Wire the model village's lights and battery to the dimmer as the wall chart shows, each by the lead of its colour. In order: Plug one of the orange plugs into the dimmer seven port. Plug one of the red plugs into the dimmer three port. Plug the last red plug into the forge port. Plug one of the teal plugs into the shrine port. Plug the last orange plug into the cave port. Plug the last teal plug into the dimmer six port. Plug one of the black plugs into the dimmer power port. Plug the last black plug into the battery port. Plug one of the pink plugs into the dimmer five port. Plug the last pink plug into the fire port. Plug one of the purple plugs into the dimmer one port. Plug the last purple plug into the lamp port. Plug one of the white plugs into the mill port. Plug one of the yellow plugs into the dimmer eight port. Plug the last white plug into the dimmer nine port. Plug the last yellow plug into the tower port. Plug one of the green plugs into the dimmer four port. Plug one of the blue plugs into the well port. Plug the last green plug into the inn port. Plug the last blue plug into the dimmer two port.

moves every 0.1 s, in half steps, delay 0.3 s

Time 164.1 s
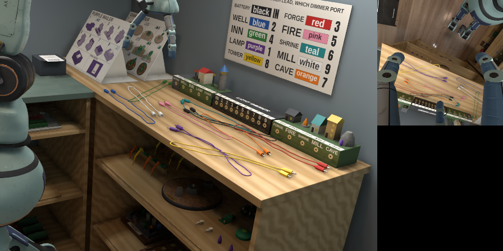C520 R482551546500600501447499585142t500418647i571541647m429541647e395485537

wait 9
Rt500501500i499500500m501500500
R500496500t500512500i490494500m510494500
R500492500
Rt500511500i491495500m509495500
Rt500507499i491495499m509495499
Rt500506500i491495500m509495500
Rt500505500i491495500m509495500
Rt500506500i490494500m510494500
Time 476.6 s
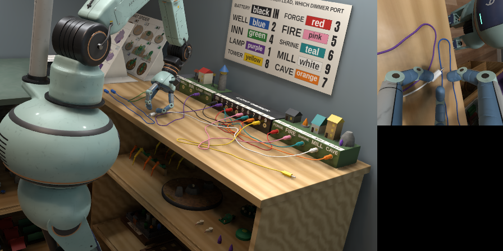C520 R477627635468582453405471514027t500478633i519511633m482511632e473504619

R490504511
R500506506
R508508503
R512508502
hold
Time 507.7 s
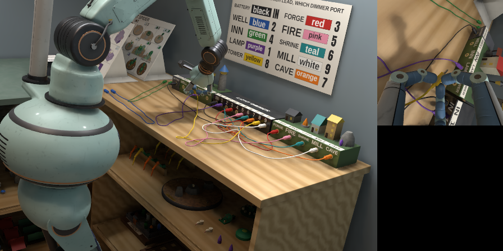C520 R516615671481577561572468562011t500485632i509506631m488507632e488496598

R461500556501504498500
R470500540503514499500
R483500524503524499500
R497502508503534499500
R508502495503540499500
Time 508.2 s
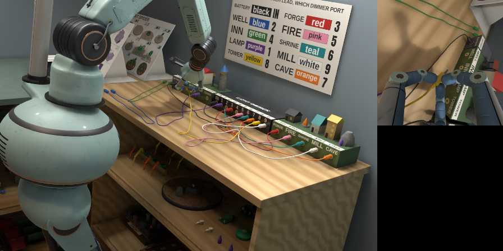C520 R507615684483577562573468560011t500485632i509506631m488507632e483497604

R512502490503542499500
R512502490503540499500
R510502491503536499500
R510502491503536499500
R512502491502536501500
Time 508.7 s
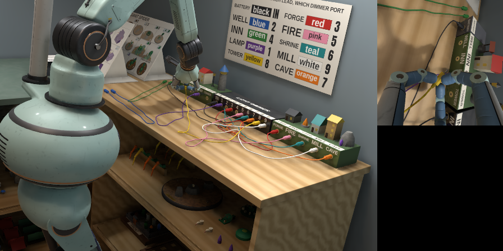C520 R508615684505575566589466532010t500485632i509506631m488507632e478494606

R511502493502534501500i499499500
R511502493503534499500m501497499
R509502493501536498500
R512502491501538498500m501497498
R513502492503540499500
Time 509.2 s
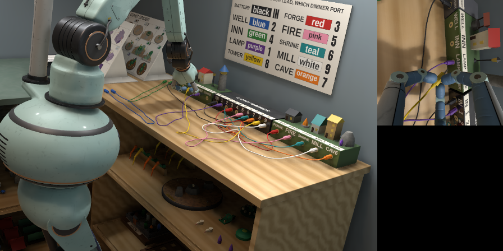C520 R511616682526574562594466501010t500485632i509505631m488507632e474492608

R514504490503542499500m502497498
R513504492501542498500t500503498i499499499m503497498
R517508495501540498500i498499499m503496497
R519514501503534499500t500504497i497499498m504496496
R523526508501520498500
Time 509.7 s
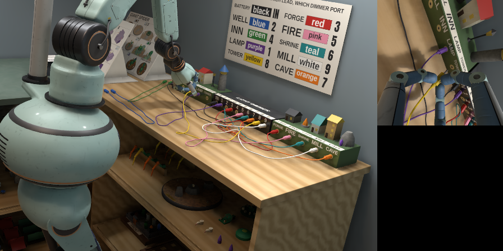C520 R515617679547573550588466467010t500485632i509505631m488507632e469493611

R527534514500508500500i499499499m504496497
R524528515500504500500t500503498i501500501m503496498
R517518512
R506510506
hold
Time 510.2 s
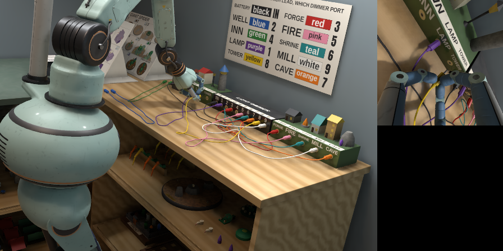C520 R521623681557572540579466450009t500485632i507504629m488507632e469499618

hold
hold
hold
R509502505501500498500
R516504510
R514504509
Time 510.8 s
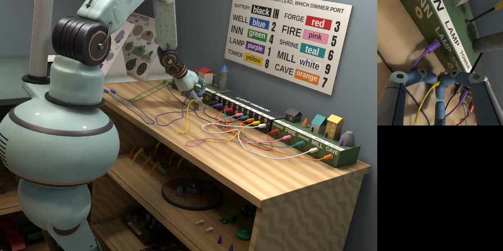C520 R523625682557572539579465449009t500485632i508504630m488507632e470502619

R511500506
R507498505
R505498504503500499500
R504500501507502492500
R502500501511500483500i502500501m502497498
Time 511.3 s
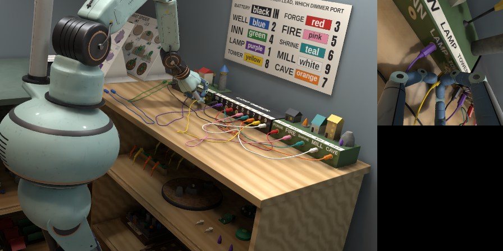C520 R526625684557572539579465449009t500485632i508504630m488507632e472504620

R499498502514500479500t500502499i501501501m501498499
R499498502514500479500
R499498502514500479500i499500500m503498498
R500500500513500481500
R500500500509500488500
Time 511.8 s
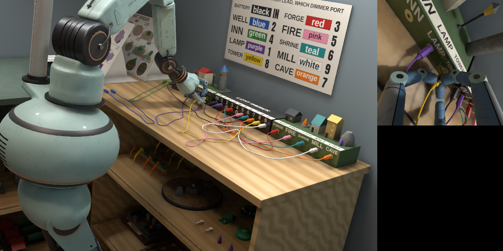C520 R526625684566561545574460446010t500485632i509505631m487507632e471506622

hold
hold
Ri499500500m504497498
Rt500503499i499499499
R502500501
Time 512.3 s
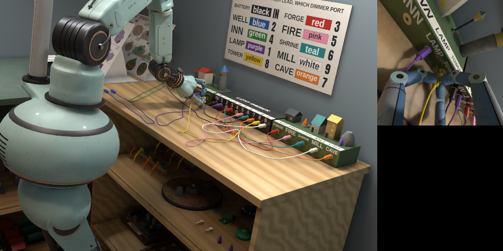C520 R526624684571550549570457443010t500485632i508504631m488508632e471511625

R503500503
R505500504t500504498i499499499m505497497
R505500504i498499499m506496496
R505500504t500505498i497499499m507495496
R507500505t500505497i497499498m507494495
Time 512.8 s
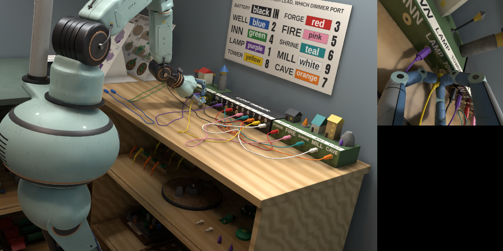C520 R526624685572550549569457443009t500486632i507504630m488508632e471511625

R507502505t500506497i496498498m508494495
R507502505t500507496i495498497m509493493
hold
hold
Ri495497498m511493493
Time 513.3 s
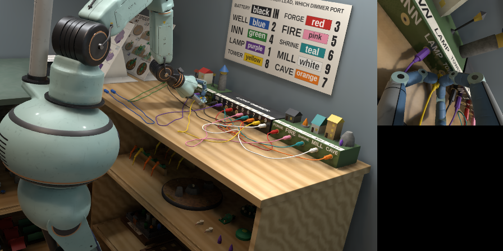C520 R527624685572550549569457443007t500486632i506503629m488508632e471511625

Rt500508495i495497497m511492492
R505500504
R505502504i494497496m512492491
R505500504
R505500504
hold
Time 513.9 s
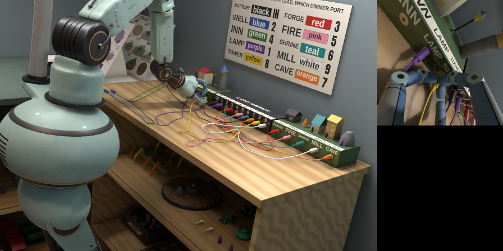C520 R528624685572550549569457443007t500486632i505503629m488508633e472511625

hold
hold
Rt500508495i495498497m511492492
R502500501t500504498i501501501m505495496
R500500500t500499499i507504503m499499498
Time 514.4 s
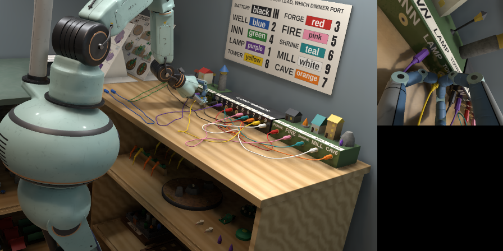C520 R528624686571550549570457443006t500486633i505503628m488508633e472511625

Rt500498500i509506504m497500499
Rt500497500i509505504
Ri505503502m497500500
hold
Rm500500501
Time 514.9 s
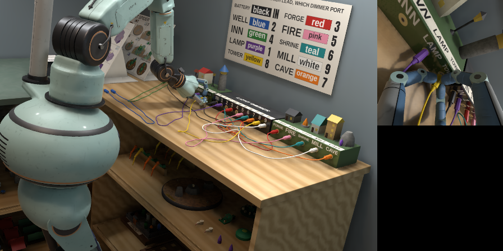C520 R528624686572550549569457443011t500485632i509505631m488508632e472511625

R490500492
R481500487500498500500m501500500
R483502488500494500500
R490504492500492500500
hold
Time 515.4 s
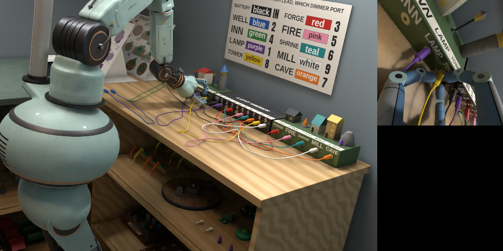C520 R526624685571550549570457443018t500483632i514508633m485508633e471511625

hold
hold
Rt500505500i496498500m504498500
hold
Ri496497500m504498500
Rt500504500i496497500m504497500
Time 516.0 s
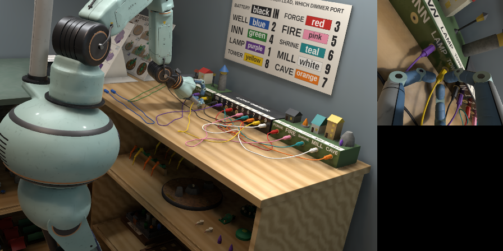C520 R525625683569550552572457445017t500483632i514508633m486508632e472510624

Rt500504500i496497500m504497500
Rt500504500i495498500m502499500
R500500500t500499500i495498500m499500500
Rt500501499i499500499m502499499
Rt500504498i496498497m505497497
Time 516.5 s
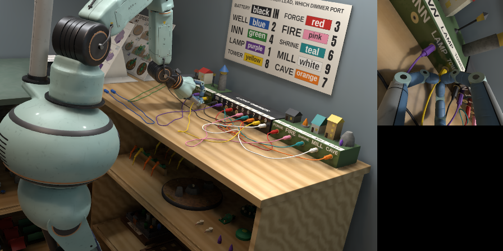C520 R524625683569550552572457445005t500489633i508504633m491506633e472510624

Rt500506497i495497495m508496495
R503500503
R510500508
R514500509
R517500511t500506496i494497496m508495494
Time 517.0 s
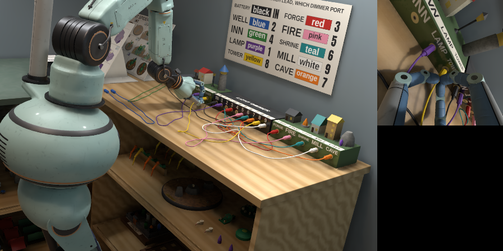C520 R524625683569550552572457445004t500490633i507504632m490506634e472510624

R519500513i494496496m509495494
R518500515t500505497i496497498m507496496
R518500515
Ri496498499
R519500513
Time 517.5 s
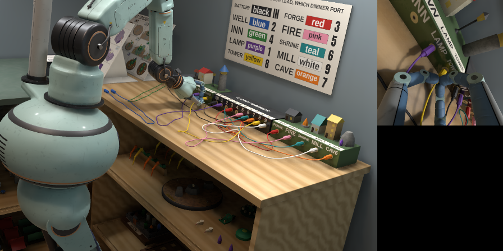C520 R525625683569551552572457446004t500489633i506503631m490505633e472511624

hold
hold
hold
hold
hold
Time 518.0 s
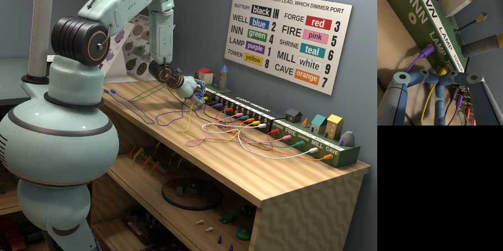C520 R526624684569550552572457446004t500489633i506503631m490505633e472511624

R505504504
R499504502t500505498i497498498m507497497
Rt500502498i500500499m503499497
Rt500494499i507504500m497502499
Rt500490500i512507501m492505500
R502500501t500489501i512507502m490505501
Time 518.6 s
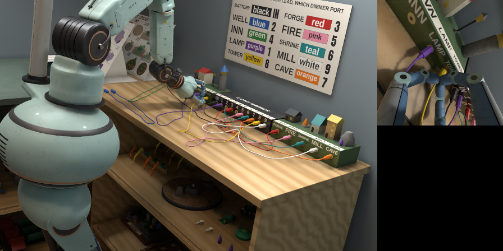C520 R526625684569550552572457445004t500489633i506504632m490506633e472511624

Rm493504500
Rt500498500m497502500
hold
hold
R496500499
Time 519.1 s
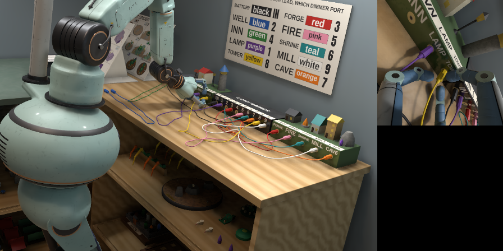C520 R526625684569550552572457445026t500479633i518511633m482511632e472511624

R493498495
R486496491
R481494487
R486496491
R497498497
hold
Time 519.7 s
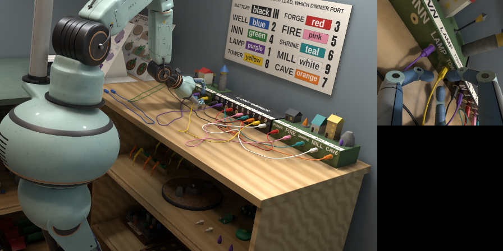C520 R524624683569550552572457445027t500479633i519511633m482511632e471510624

hold
R490490492
R476478485
R459462479
R447456483497498501500
R435456515493494508500
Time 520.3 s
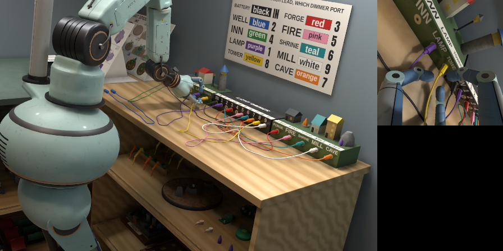C520 R521622681569550552572457445027t500479633i519511633m482511632e470508624

R428462552489492513500
R426472582484490515500
R422482597482490519500
R421490599482488519500
R425498596483488517500
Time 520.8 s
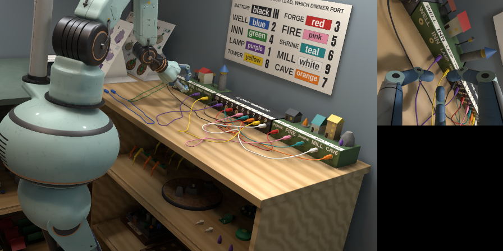C520 R504612685564557552577458452027t500479633i519511633m482511632e460496620

R432504588485490518500
R439510580488490517500
R444516573488490515500
R449522564489490513500
R464532553492492510500
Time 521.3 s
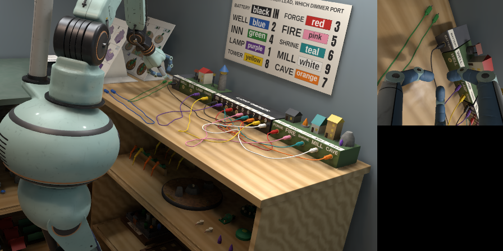C520 R484611711548574547587465465027t500479633i519511633m482511632e449497624

R482540538495496507500
R494540521
R503530510
R503516503
hold
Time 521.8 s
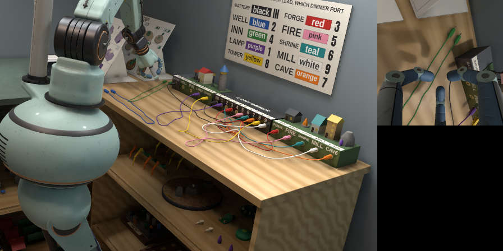C520 R473620725538582543592471473027t500479633i519511633m482511632e445508633

hold
hold
R512504513
R521508529
R527514537497500501500
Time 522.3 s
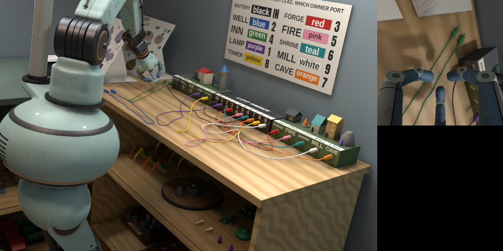C520 R473623726538582544592471473027t500479633i519511633m482511632e445512635

R525520537t500506500i495497500m504497500
R515526523
R507526509m504497500
R502520501t500504500i495497499m504497500
R500514500t500501499i497498498m502499499
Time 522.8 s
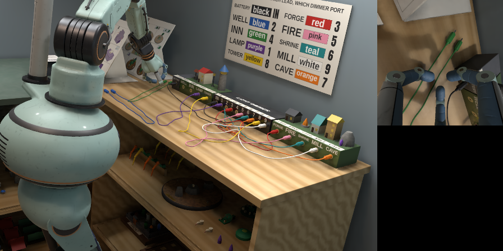C520 R479627734538582542592471474023t500481633i517510633m483510633e448520638

R500508500t500501500i498499500m502499500
Rt500501499i497498499m503499499
Rt500499500i500500501m500500501
Rt500502499i497498498m503498498
Rt500500501i501500501m500500501
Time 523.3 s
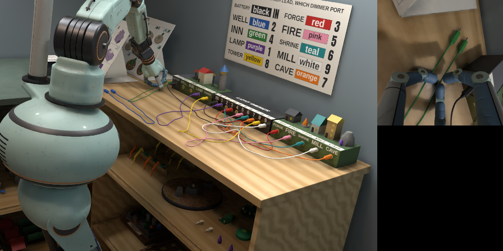C520 R479631734538582543592471474013t500486632i512507632m487507632e448524639

hold
Ri501501501
R500502500
R499506497
R493506491
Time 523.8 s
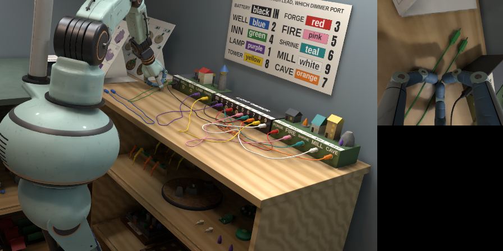C520 R479631734538582543592471474010t500487632i511506632m489507632e448524639

R485504482m499500500
R480504474
R479504471
R477504470
R475504470t500498501m498499500
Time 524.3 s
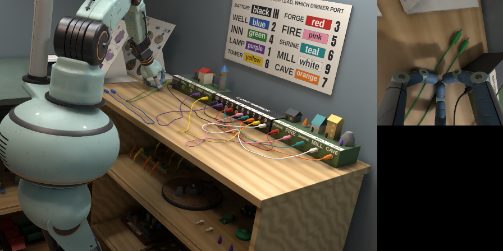C520 R478631732538582543592472474010t500488632i511507633m489507632e448523639

R475504470
R477504470m498499501
R477504470t500498501
R477504470t500498501m498500501
R477504470
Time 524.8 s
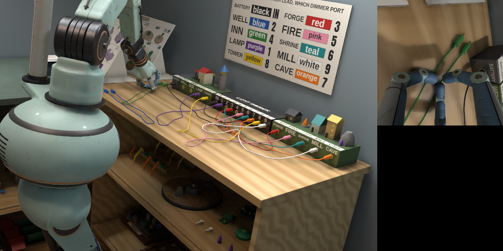C520 R472631724538582543592472474010t500487632i511507633m489507632e445516637

R475504470t500498501m498500501
R475504470
R477504470m498500501
R477504470
R477504470t500498502
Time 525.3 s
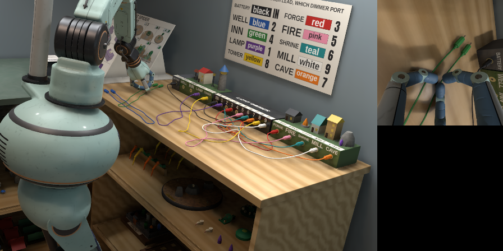C520 R465631716538582543592472474010t500487632i511507633m489507632e442511635

R477504470
R475504470
R475504470m498500501
R479502471t500492501i505503500m492503501
R486494480t500488501i507504500m489505501
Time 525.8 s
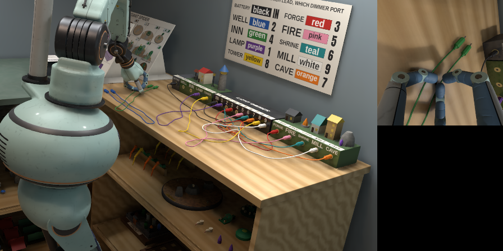C520 R460631708538582543592472473011t500486633i511507633m488507632e439507633

R491484490t500488501m489505501
R495470496t500491500m492504501
R498464499t500500499m500501500
R500476500t500504499m503499499
R500492500500500500500t500505499m504499499
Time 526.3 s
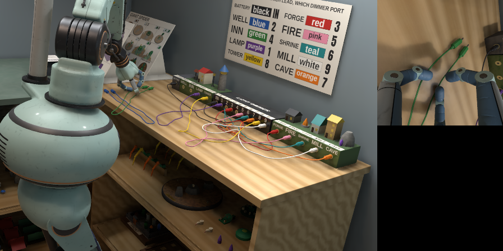C520 R456629703538582543592471474028t500476634i517510633m480511633e437503631

Rm503499499
R500500500
R502500501
R507500505500498500500
R512500513500494500500
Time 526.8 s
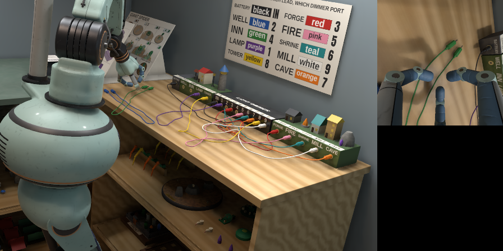C520 R456624703538582543592471474028t500478633i518511633m481511633e437499628

R522498523500490500500
R530498530500486500500
R535500534500486500500
R533498533500486500500
R525498526500488500500
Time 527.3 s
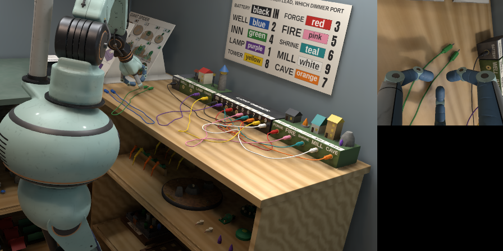C520 R458624706536582544593471478027t500478633i518511633m481511633e439500628

R517498519502492501500
hold
R503500503
hold
R500500500
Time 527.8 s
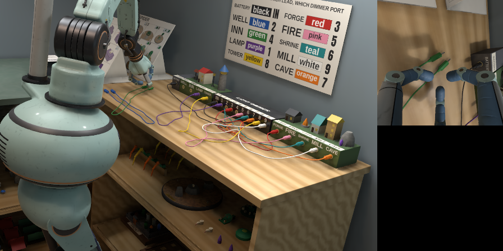C520 R466624714530582548595472488027t500478633i518511633m481511633e444503630

hold
hold
hold
R498500499
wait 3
R501502503503496497500
R503502503506490496500
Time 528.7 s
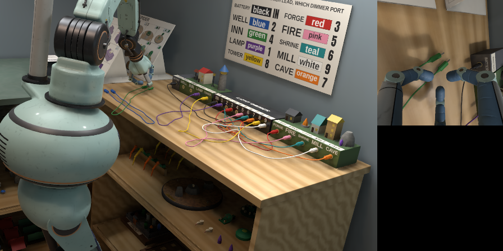C520 R466624714530582549595472488027t500478633i518511633m481511633e445503630

R504502506508486496500
R504502508510486497500
R504504508509484499500
R504502508508484501500
R504500508508484503500
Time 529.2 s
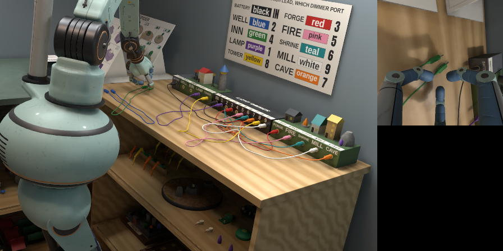C520 R466624715529579555595469494027t500478633i518511633m481511633e446503630

R504502508508484503500
R504502508507484505500
R504502508504484506500
R504502508504482506500
R504502508502482505500
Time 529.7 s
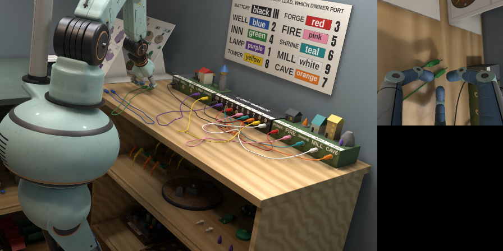C520 R467624717519575564595471506027t500478633i518511633m481511633e450504629

R504502508501484504500
R504502508501484504500
R504502508499484504500
R504502508497484503500
R504502508496482501500
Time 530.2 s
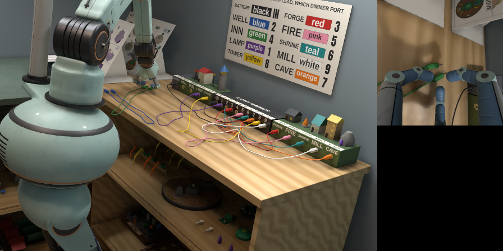C520 R468625720506574567595475520027t500478633i518511633m481511633e455506629

R504502508496482499500
R504502508494484498500
R503502510493484495500
R504502508492486493500
R504502508493486491500
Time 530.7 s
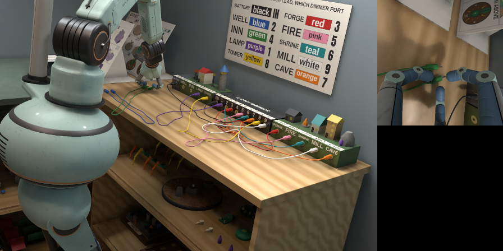C520 R469625722496576565591476533027t500478633i518511633m481511633e459508629

R504504508493486491500
R504506508491488488500
R504512508
R504520508
R509518499500510500500
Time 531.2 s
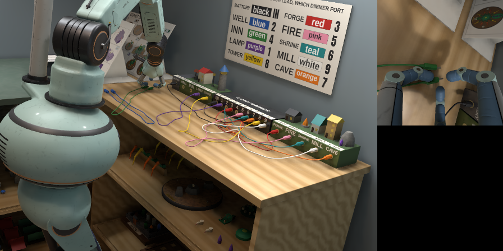C520 R470626724493581558583473548027t500478633i518511633m481511633e460511630

R516508491501522498500
R516502486500526500500
R511500487501524503500
R508500490503518503500
R505502493505512504500
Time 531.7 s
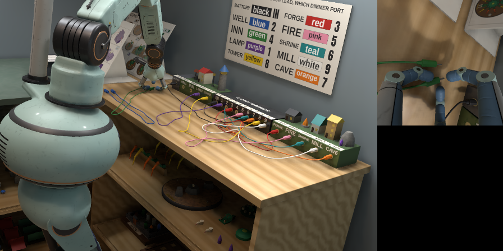C520 R472630724500582557586471541027t500478633i518511633m481511633e459513631

R504502495505510504500
R504500495505510504500
R503500497505512504500
R505500498506512502500
R503500497504512501500
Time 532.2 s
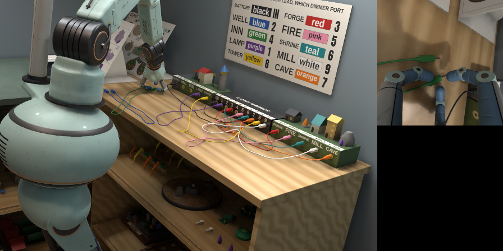C520 R474630722505581559592474529027t500478633i518511633m481511633e459511631

R503500497503512499500
R503500497503512499500
R505500498503512499500
R505500498501512496500m499499501
R503500497499512496500
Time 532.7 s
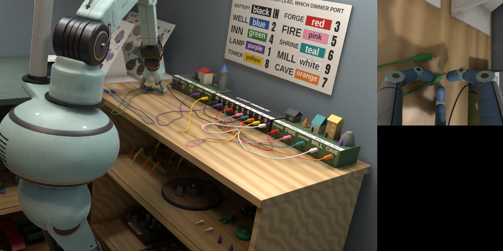C520 R475630721510578561595474517027t500478633i518511633m482511632e458511631

R503500497499512497500m499499501
R503500497497512497500
R504500495497512497500m499500500
R504500495495512496500
R505500498494514498500m500501499
